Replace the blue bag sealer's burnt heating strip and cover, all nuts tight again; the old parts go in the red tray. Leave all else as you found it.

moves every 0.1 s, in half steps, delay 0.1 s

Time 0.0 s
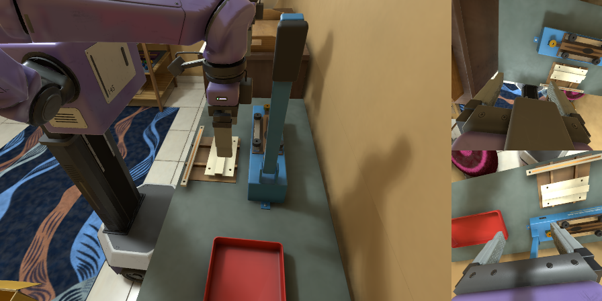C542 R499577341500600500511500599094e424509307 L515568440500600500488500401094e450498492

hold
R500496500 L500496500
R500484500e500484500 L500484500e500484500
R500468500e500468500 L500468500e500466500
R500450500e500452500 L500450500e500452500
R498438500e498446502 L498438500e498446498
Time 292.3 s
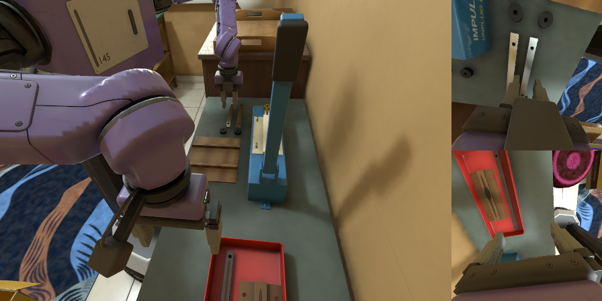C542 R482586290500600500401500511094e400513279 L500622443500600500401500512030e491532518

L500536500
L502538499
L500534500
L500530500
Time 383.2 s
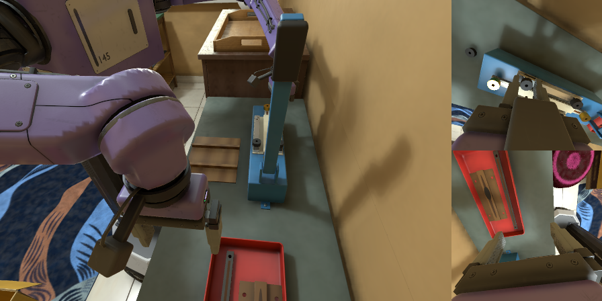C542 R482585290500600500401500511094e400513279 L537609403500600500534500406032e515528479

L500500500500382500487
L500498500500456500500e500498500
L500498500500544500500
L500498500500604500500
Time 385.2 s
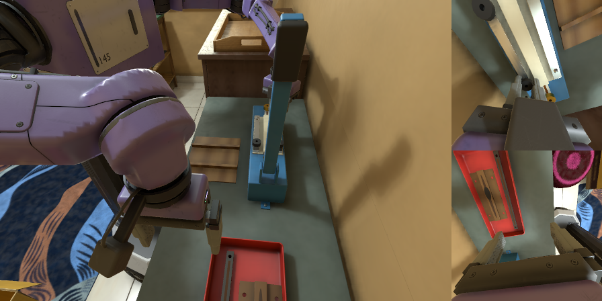C542 R482585290500600500401500511094e400513279 L538609403500600500441500581024e513540482

L500498500500632500500
L500498500500634500500e497520502
L500498500500634500500
L500498500499632498500e497516502
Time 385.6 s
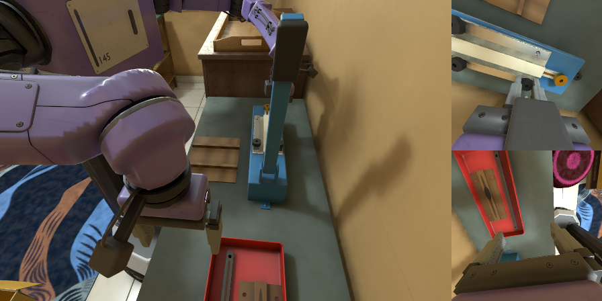C542 R482586290500600500401500511094e400513279 L538609403500600500518500598024e513543482

L500498500499632498500
L500498500500632500500e495518503
L500498500500626500500
L500498500500588500500
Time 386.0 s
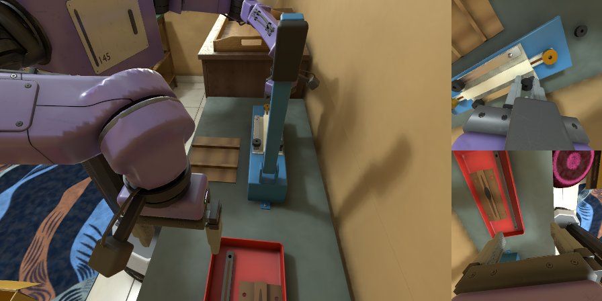C542 R482586290500600500401500511094e400513279 L538609403500600500583500556024e512545482

hold
L500498500500514500500
hold
hold
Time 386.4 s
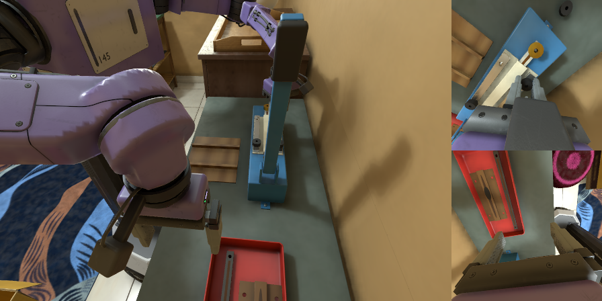C542 R482586290500600500401500511094e400513279 L538609403500600500592500539024e512546482

L500498500500454500510e499500503
L500498500500410500508
L498498501500378500500e503488501
L498500501500370500500
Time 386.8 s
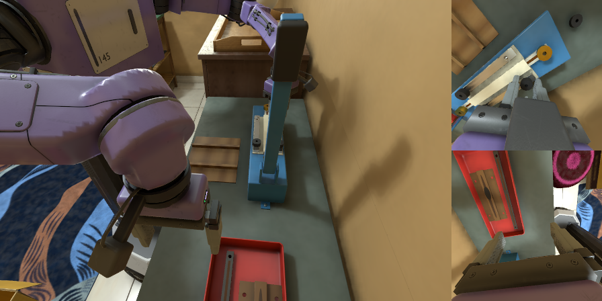C542 R482586290500600500401500511094e400513279 L538609403500600500568500573032e512545482

L498500501500368500500e503486501
L500500500500368500500
L500500500500368500500e503484498
L500500500500368500500
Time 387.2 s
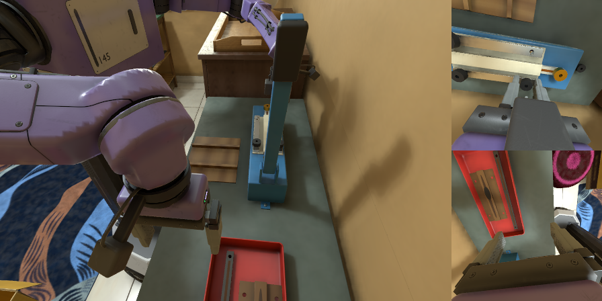C542 R482586290500600500401500511094e400513279 L538609403500600500495500600032e513542482

L500500500500368500500e502488499
L500500500500368500500
L500500500500366500500e502488499
L500500500500366500500
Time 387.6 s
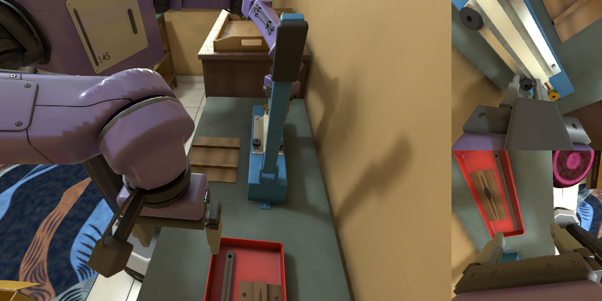C542 R482586290500600500401500511094e400513279 L538609403500600500424500565032e513539482

L500500500500368500500e502486499
L500498500500368500500
L498500501500368500500
L500500500500368500500e503484496
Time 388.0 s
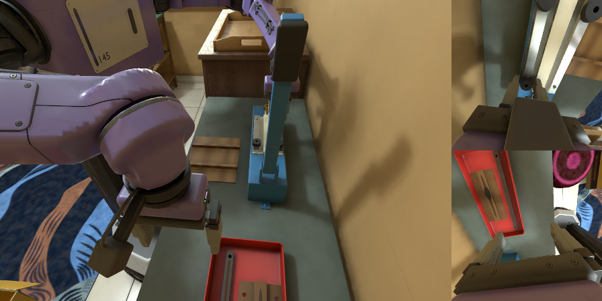C542 R482586290500600500401500511094e400513279 L538609403500600500401500490032e514535481

L500500500500368500500
L500500500498368501500e503484496
L500498500498368501500e503480496
Re500498500 L498500501498368501500e501484497
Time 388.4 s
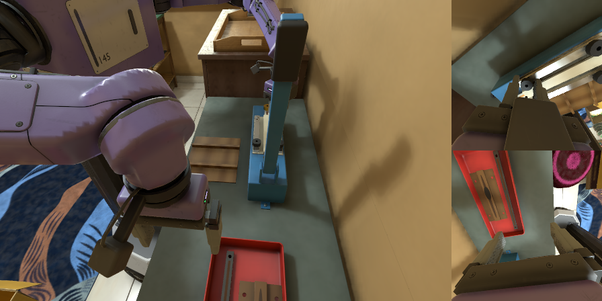C542 R482586290500600500401500511094e400514279 L538609403500600500438500421032e514532481

L500498500500368500500
L500500500500368500500e502482495
L500500500500368500500
L500500500500368500500e502484495
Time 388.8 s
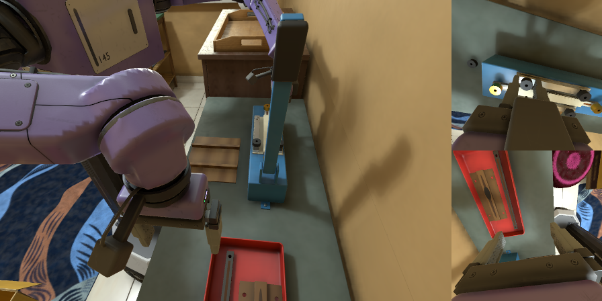C542 R482586290500600500401500511094e400513279 L537609403500600500514500401032e515529480

L501498502500368500500
L500500500500382500468
L500500500500456500500e499492498
Re498506501 L500500500500542500500
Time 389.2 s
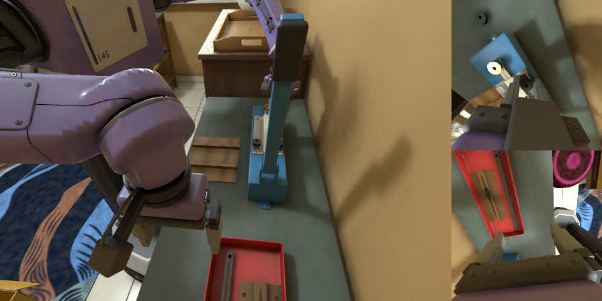C542 R482586290500600500401500511094e400513279 L538609403500600500572500430024e515525478

L500500500500604500500e499526510
L498500501500628500500
L498500501500634500500e499524507
L498500501500634500500
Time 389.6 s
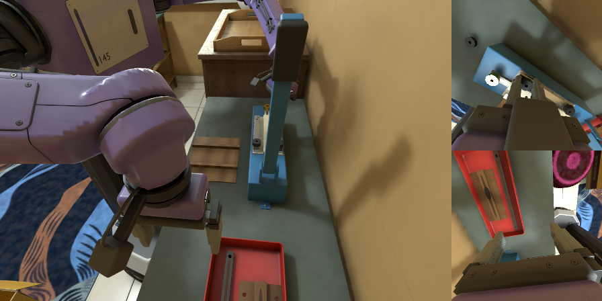C542 R482586290500600500401500511094e400513279 L538609403500600500512500401024e515529480

Re500500500 L498500501500632500500e498522505
L498500501500632500500
L498500501500632500500e497526506
L498500501500632500500
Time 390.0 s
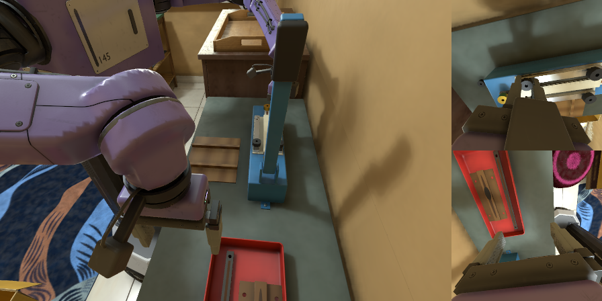C542 R482586290500600500401500511094e400513279 L538609403500600500436500423024e514533481

L498500501500632500500
L498500501500632500500e497518504
L498500501500632500500
L498500501500632500500e497522504
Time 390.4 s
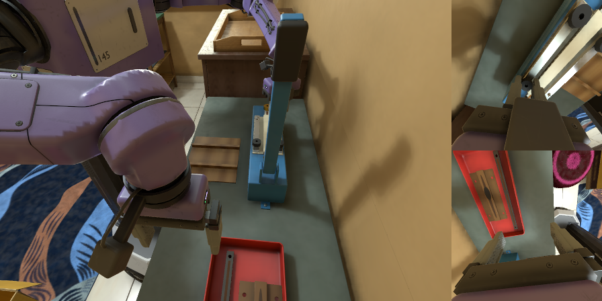C542 R482586290500600500401500511094e400512279 L538609403500600500400500492024e514536481

L499500503500634500500
L499500503500634500500e496524505
L499500503500632500500
L501500502500632500500
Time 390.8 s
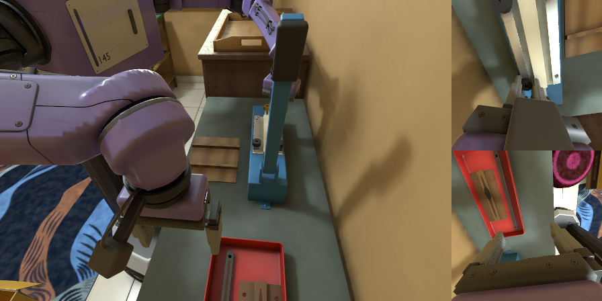C542 R482586290500600500401500511094e400513279 L537609403500600500426500567024e513539482

L501500502500632500500e497518502
L501500502500632500500
L500500500500632500500e497520502
L500500500499626498500
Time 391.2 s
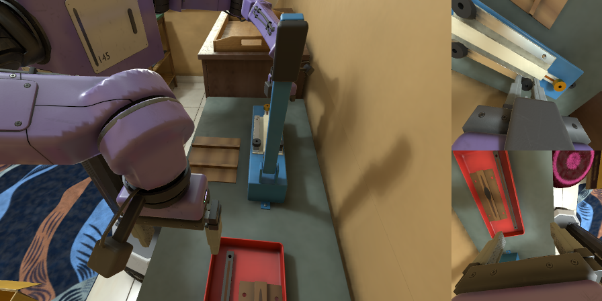C542 R482586290500600500401500511094e400513279 L537609403500600500497500600024e513542482

L500500500499590498500
hold
hold
hold
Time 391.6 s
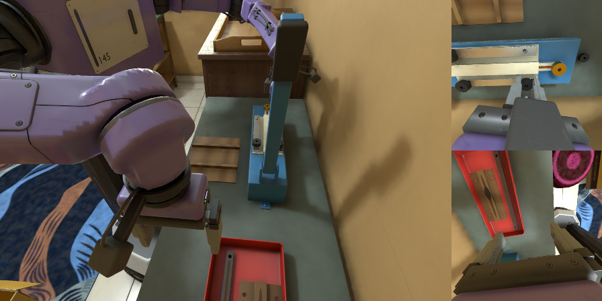C542 R482586290500600500401500511094e400513279 L538609403500600500534500594023e513543482

hold
L500498500500502500510
hold
hold
hold
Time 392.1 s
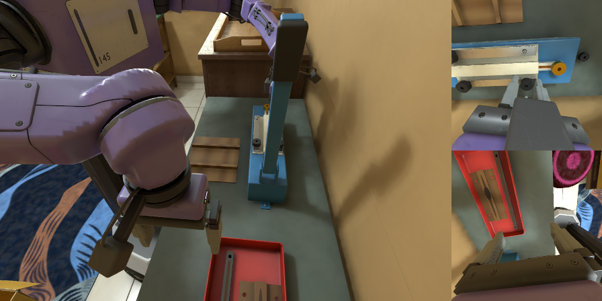C542 R482586290500600500401500511094e400513279 L538609403500600500535500594033e513543482

L498496501
L499474503
L500452512500494500500e499480514
L498452545500464500500e489478541
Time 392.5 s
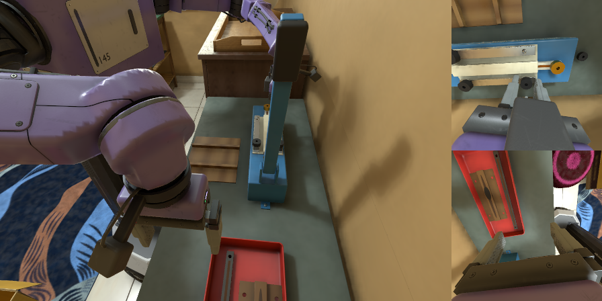C542 R482586290500600500401500511094e400513279 L538605403501600500534500594033e513541483

L494468579501428502500e476474571
L492486608501402502500e460476596
L492496620501390502500e450478602
L491502622500388500500e442484597
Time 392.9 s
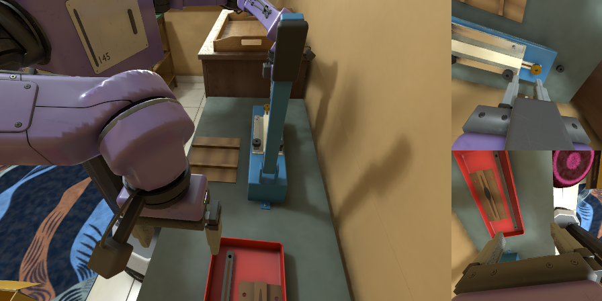C542 R482586290500600500401500511094e400513279 L537601420500600500485500599033e507537498

L492508620500386500503
L492528603501384502500
L495548585501384502500
L497576559501390502500
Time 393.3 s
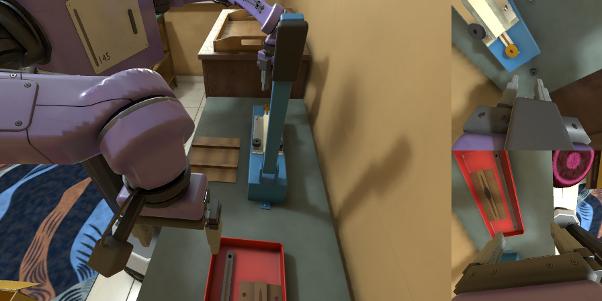C542 R481585290500600500401500511094e400513279 L536605438500600500424501565036e497535512

L500590537501398502500
L499582519500418500500e497524499
L500562509502440499500e501520497
L500536504500466500500
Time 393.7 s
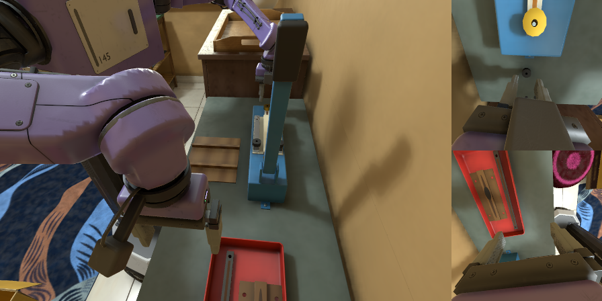C542 R482586290500600500401500511094e400513279 L536619443500600500402500518036e496538513

hold
hold
hold
L500512500
L501526497
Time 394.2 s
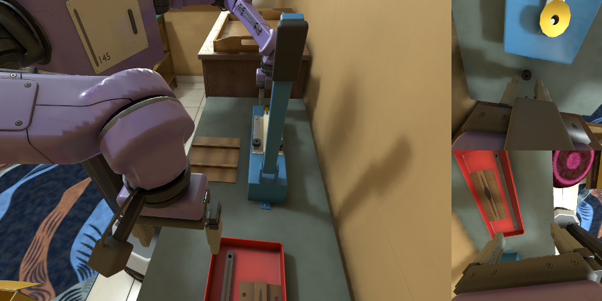C542 R482586290500600500401500511094e400513279 L536621443500600500401500511036e496539512

L501538497
L500538500
L500534500
L500530500
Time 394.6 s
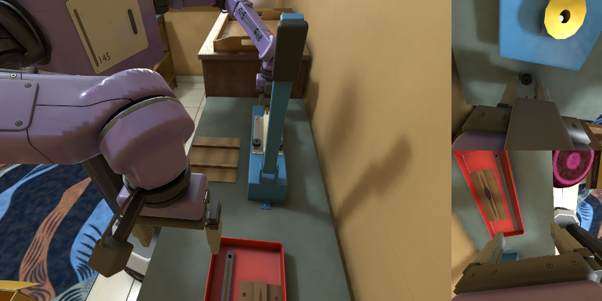C542 R482586290500600500401500511094e400513279 L536628443500600500401500511036e498541510

hold
L500510500
hold
hold
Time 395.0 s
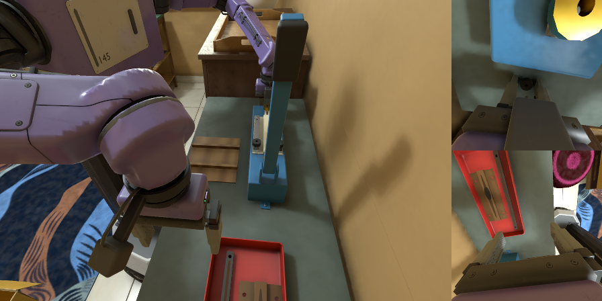C542 R482586290500600500401500511094e400513279 L536631443500600500401500511036e498541510

hold
L500498500501500497483
hold
L500500500500500500500
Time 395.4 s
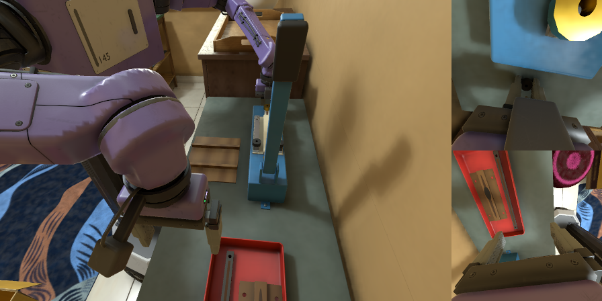C542 R482586290500600500401500511094e400513279 L536631443501600500401501511023e498541510

hold
L500492500500500500495
L498480501
L498468501
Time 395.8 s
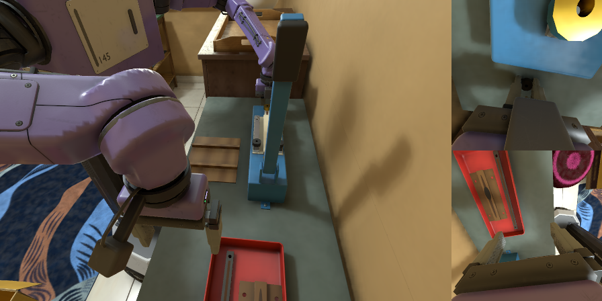C542 R482586290500600500401500511094e400513279 L536630443501600500401501511023e498541510

L498466501
L500472500
hold
hold
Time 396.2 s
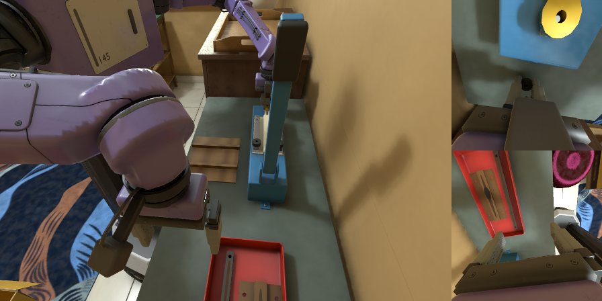C542 R482586290500600500401500511094e400513279 L536625443501600500401501511023e497539511

hold
hold
L499474498500488500500
L501446497500472500500
L501422493500436500500
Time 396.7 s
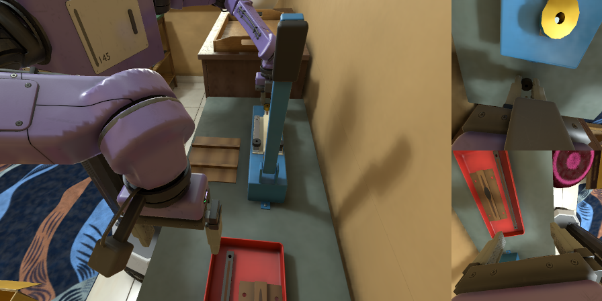C542 R482586290500600500401500511094e400513279 L536622443501600500400501508023e497538512

L499414489499406503500e495480507
L494418481499384503500e499484503
L491428473501376502500
L485446458500374500500
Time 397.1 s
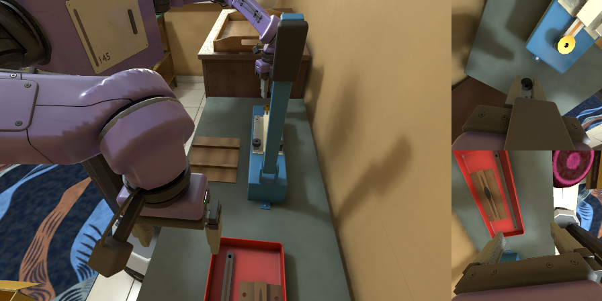C542 R482586290500600500401500511094e400513279 L535608441500600500412500453023e496535513

L481462442500374500500
L474478425500374500500e536494459
L472490417500374500500
L469498412500374500500
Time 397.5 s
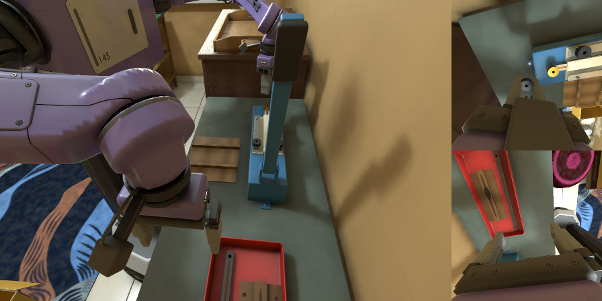C542 R482586290500600500401500511094e400513279 L532601430500600500469501405023e502533506

L470500409500374500500
L468500410498374501500e544486427
L469500412499378498500e538488428
L472504426499394498500e529492438
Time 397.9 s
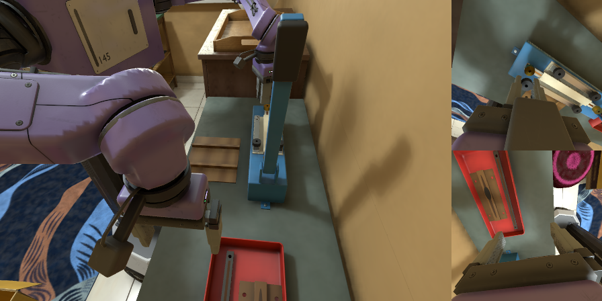C542 R482586290500600500401500511094e400513279 L526601415500600501543501410023e510530493

L479510443499414498500e522494446
L488520466498446501500
L493528483
L497524495
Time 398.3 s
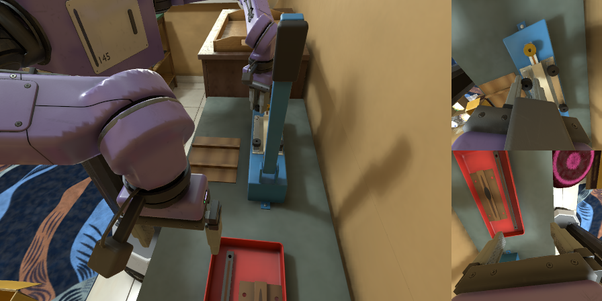C542 R482586290500600500401500511094e400513279 L522604405500600501580500440023e513530486

hold
hold
hold
L500506500
L500512500
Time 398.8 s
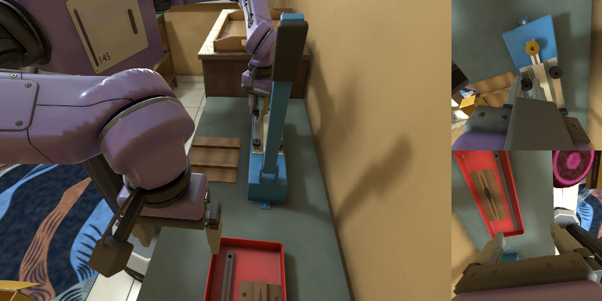C542 R482586290500600500401500511094e400513279 L522606405500600500581500441023e513530485

L500516500
L500514500
hold
L498504501499508498500
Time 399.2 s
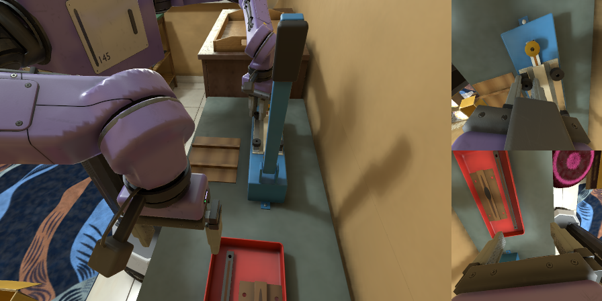C542 R482586290500600500401500511094e400513279 L522609405500600500581500441023e513531485

L498502501500544500500e499508503
L500502500500588500500e497518504
L498502501500618500500
L498502501500630500500e497520504
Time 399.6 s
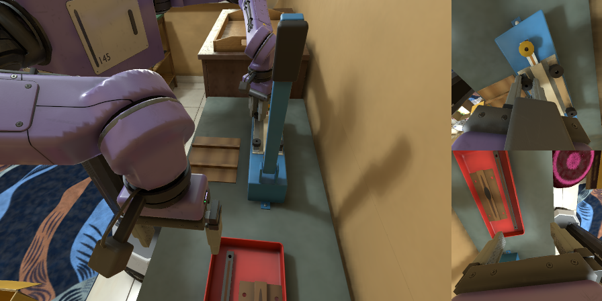C542 R482585290500600500401500511094e400512279 L522609405500600500558500418023e513533486

L498502501500632500500
L498502501500634500500e497518504
L498502501500634500500e497518504
L498502501500634500500
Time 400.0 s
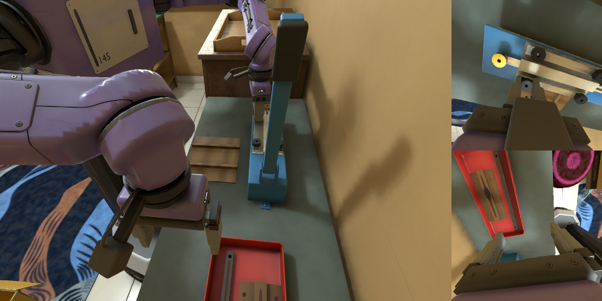C542 R482586290500600500401500511094e400513279 L522609405500600500482500402023e512536486

L498502501500632500500e497522502
L498502501502632499500
L498502501502632499500e497520502
L498502501502634499500
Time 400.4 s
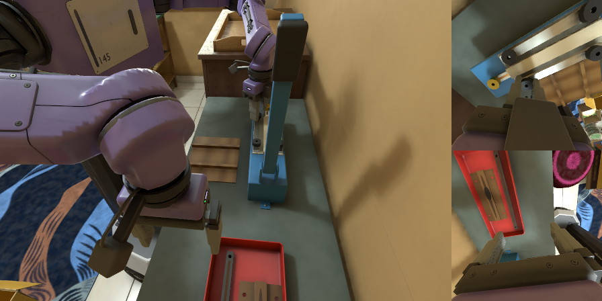C542 R482586290500600500401500511094e400513279 L522609405500600500416500445023e512539487

L498502501500634500500e497518502
L498502501500634500500
L498502501500634500500e497518502
L498502501500634500500
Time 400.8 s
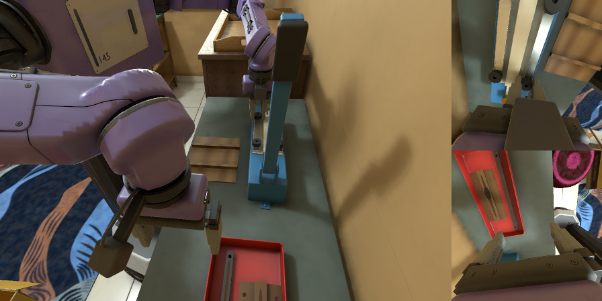C542 R482586290500600500401500511094e400513279 L522609405500600500403500523023e511541487

L500502500500632500500e496522500
L500500500500632500500
L500500500500632500500e496520500
L500500500500634500500
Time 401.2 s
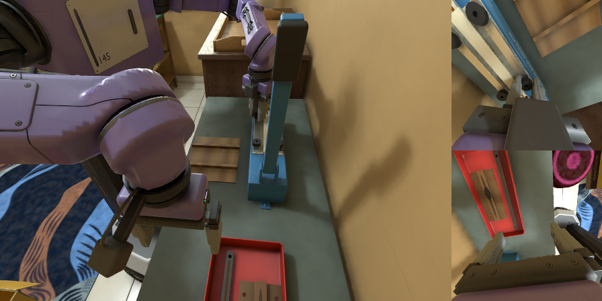C542 R482585290500600500401500511094e400513279 L522609405500600500449500586023e511544487

L500500500500634500500e495518503
L500500500500632500500
L500500500500632500500e495518503
L500500500500632500500
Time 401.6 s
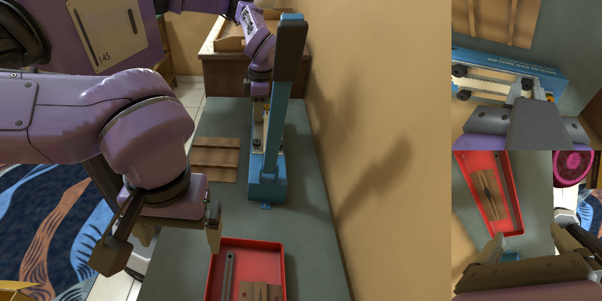C542 R482586290500600500401500511094e400513279 L522609405500600500527500596023e510547487

L500500500500632500500e495516503
L500500500500626500500
L500500500500588500500
hold
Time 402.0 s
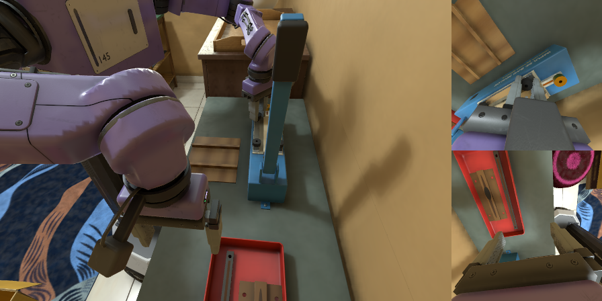C542 R482585290500600500401500511094e400513279 L522609405500600500587500549023e510549487

hold
hold
hold
L500500500500456500510e499502503
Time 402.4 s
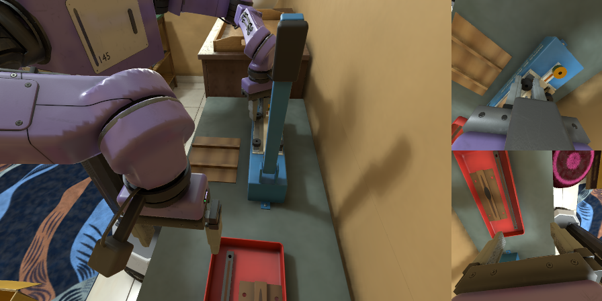C542 R482586290500600500401500511094e400513279 L522609405500600500592500539023e510549487

L500500500500412500508
L500500500500378500500e503490501
L500500500500370500500
L498500501500368500500e504484503
